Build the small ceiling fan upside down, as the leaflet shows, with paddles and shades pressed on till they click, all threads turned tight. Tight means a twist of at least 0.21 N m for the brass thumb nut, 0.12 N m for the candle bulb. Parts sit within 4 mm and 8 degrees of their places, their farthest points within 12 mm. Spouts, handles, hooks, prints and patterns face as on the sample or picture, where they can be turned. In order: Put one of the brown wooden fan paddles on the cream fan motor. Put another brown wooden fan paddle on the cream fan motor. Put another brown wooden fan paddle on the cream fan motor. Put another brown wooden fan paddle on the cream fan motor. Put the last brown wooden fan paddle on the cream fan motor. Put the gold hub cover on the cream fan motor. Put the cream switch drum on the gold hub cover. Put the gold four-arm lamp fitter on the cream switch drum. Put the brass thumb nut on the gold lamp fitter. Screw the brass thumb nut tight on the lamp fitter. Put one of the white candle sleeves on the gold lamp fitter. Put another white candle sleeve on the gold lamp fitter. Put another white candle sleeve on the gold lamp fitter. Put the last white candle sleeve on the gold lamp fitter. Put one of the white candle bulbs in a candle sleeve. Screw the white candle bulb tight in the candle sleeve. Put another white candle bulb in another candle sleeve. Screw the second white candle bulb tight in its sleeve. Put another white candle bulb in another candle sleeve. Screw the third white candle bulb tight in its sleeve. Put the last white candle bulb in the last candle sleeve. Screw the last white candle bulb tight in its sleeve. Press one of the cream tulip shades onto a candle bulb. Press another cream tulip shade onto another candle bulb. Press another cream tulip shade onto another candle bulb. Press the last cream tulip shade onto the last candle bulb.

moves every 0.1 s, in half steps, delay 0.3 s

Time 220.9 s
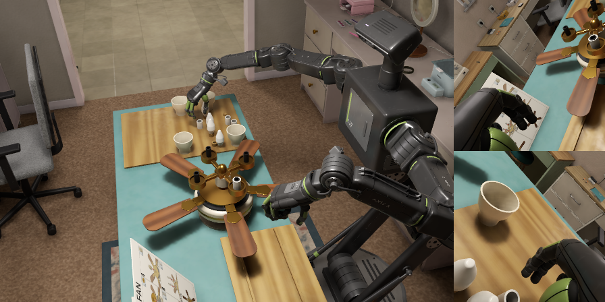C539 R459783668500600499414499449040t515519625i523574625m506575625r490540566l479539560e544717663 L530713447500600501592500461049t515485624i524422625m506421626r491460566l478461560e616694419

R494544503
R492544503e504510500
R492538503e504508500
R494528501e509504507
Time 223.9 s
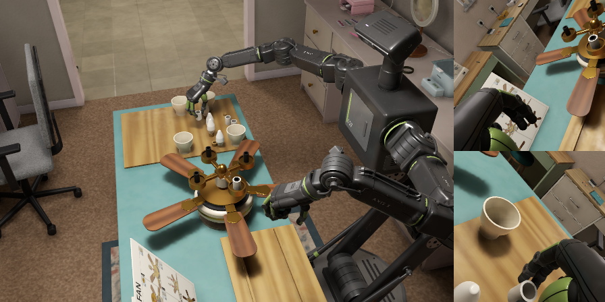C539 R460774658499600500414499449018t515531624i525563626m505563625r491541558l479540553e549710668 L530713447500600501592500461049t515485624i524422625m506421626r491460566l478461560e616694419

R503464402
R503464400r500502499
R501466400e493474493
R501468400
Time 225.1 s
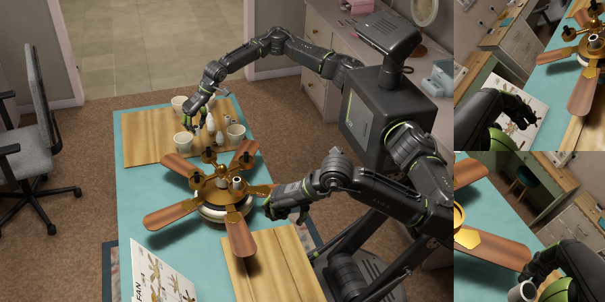C539 R463749593499600500414499449018t515531624i524563626m505563625r490543556l478542551e536695654 L530714447500600501592500461049t515485624i524422625m506421626r491460566l478461560e616694419

R501472398e474472445
R501474400e476472441
R501476400e479472437
R501476398e482472432
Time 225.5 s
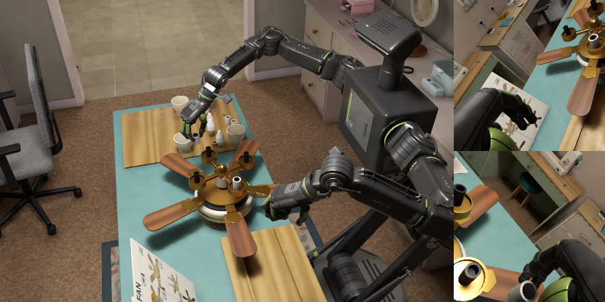C539 R464742570500600500414500449018t515530624i523563625m505563625r490543556l478542551e528689640 L530713447500600501592500461049t515485624i524422625m506421626r491460566l478461560e616694419

R501480398
R501486400
R502492408
R499506434
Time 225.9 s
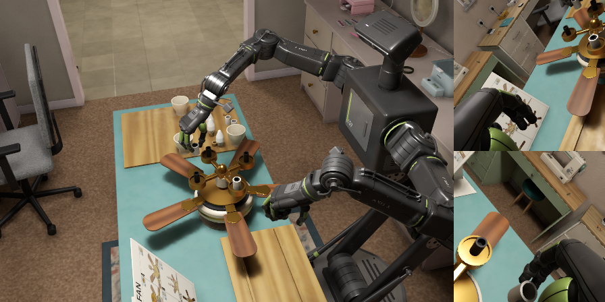C539 R465737551500600500414500449018t516530624i523563625m505563625r490543556l478542551e523686628 L530713447500600501592500461049t515485624i524422625m506421626r491460566l478461560e616694419

R498516462
R496514483
Rt501519494m501491496
hold
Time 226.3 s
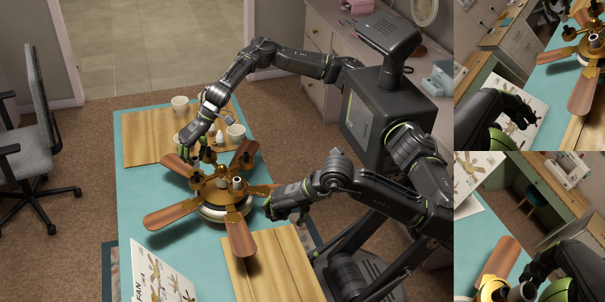C539 R467735531500600500414500449018t516530624i523563625m505563625r490543556l478542551e520686611 L530714447500600501592500461049t515485624i524422625m506421626r491460566l478461560e616694419

hold
R502506504491500509500e508482535
R507510509484500520500
R509512511483500522500
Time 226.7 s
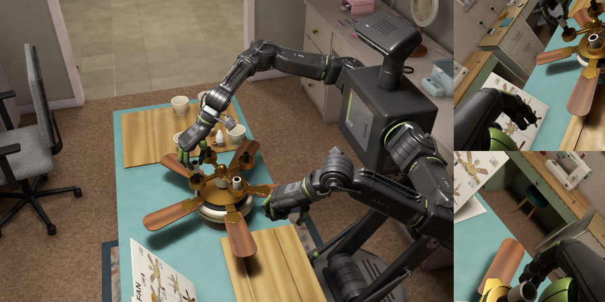C539 R467736529500600500414500449018t515530624i523563625m506563625r490543556l478542551e520686609 L530713447500600501592500461049t515485624i524422625m506421626r491460566l478461560e616694419

R507512509486500519500
R502512504
R496510500
R494508497
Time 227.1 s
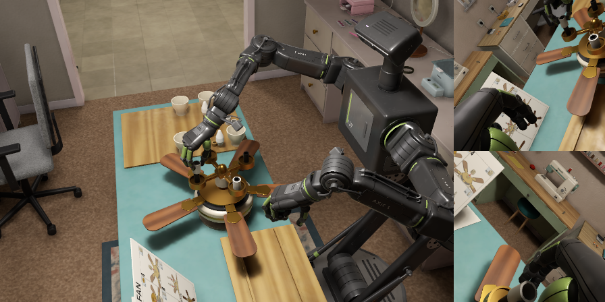C539 R468737530488599491415485449018t515530624i523563625m507563625r490543556l478542551e521686616 L531713447500600501592500461049t515485624i524422625m506421626r491460566l478461560e616694419

R494508499
R492506501502500496500
R490506499505500492500
R488506497505500489500
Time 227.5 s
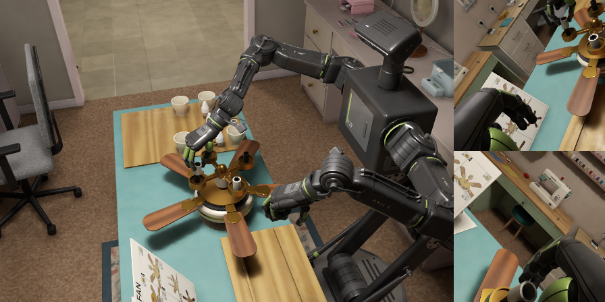C539 R469739530484598488416480450018t515530624i523563625m507563625r490543556l478542551e521687618 L530714447500600501592500461049t515485624i524422625m506421626r491460566l478461560e616694419

R490506497508500487500
R490506497510500485500
R490506497510500485500
R494504499505500491500
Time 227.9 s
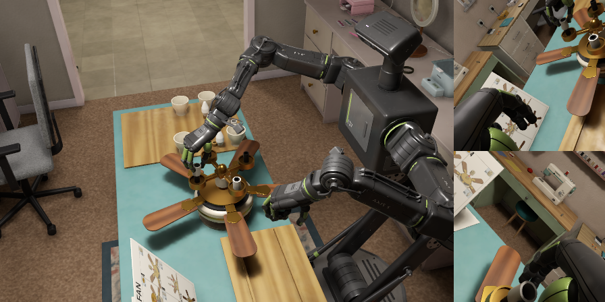C539 R468740529489599491415485449018t515530624i523563625m507563625r490543556l478542551e521687616 L530714447500600501592500461049t515485624i524422625m506421626r491460566l478461560e616694419

hold
hold
hold
R496518500e503490508
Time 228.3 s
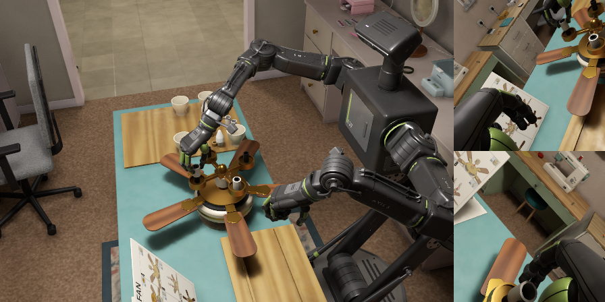C539 R467740529498600497414497449018t515530624i523563625m507563625r490543556l478542551e520687611 L530714447500600501592500461049t515485624i524422625m506421626r491460566l478461560e616694419

R496532500e501496508
R496534502e501500510
R496528502
R496522502
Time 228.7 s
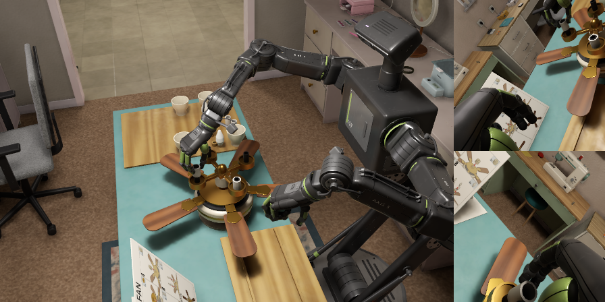C539 R467742529498600497414497449018t515530624i523563625m507563625r490543556l478542551e520688611 L530713447500600501592500461049t515485624i524422625m506421626r491460566l478461560e616694419

R496514502
hold
hold
hold
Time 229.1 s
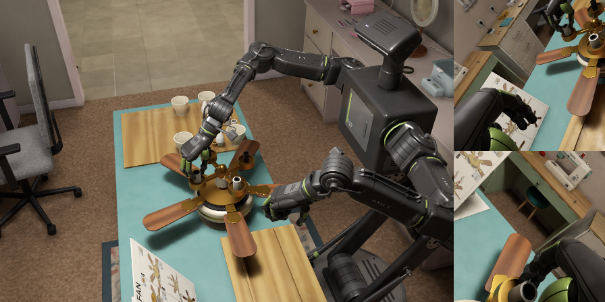C539 R467747529498600496414497449018t515530624i523563625m507563625r490543556l478542551e520689611 L530714447500600501592500461049t515485624i524422625m506421626r491460566l478461560e616694419

hold
hold
R496504502
Rt503519494
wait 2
R496502502t501510497i499494498m500495498
Rt499500500i500499500m500500501
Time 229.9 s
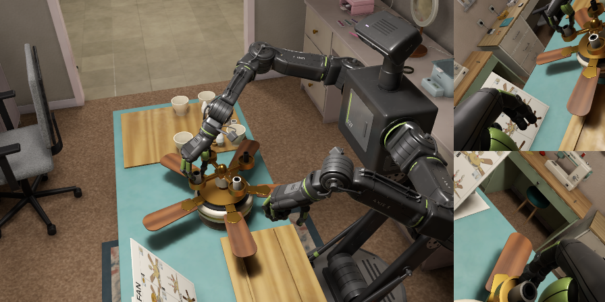C539 R467748529498600496414497449018t515530624i523563625m507563625r490543556l478542551e519690611 L530714447500600501592500461049t515485624i524422625m506421626r491460566l478461560e616694419

R496500502t500498500i500502500m500502500
R496496502t500496500i500504500m500504500
R495478506t500490500i500510500m500510499r500499502l500499501
R496460514i500510500m500510500r500496504l501498505
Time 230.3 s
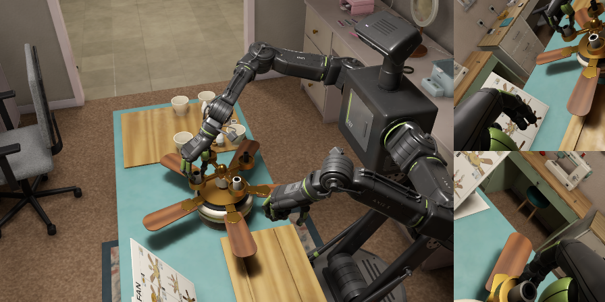C539 R467747529498600496414497449020t515529624i523564626m507564625r490543556l478542551e519690611 L530714447500600501592500461049t515485624i524422625m506421626r491460566l478461560e616694419

R503456545t500494500i500506500m500506500r500499505l501499504
R507464577r500499503l501498504e523466583
R511478600r500501504l500499504e529474600
R512494606l500500504e535488605
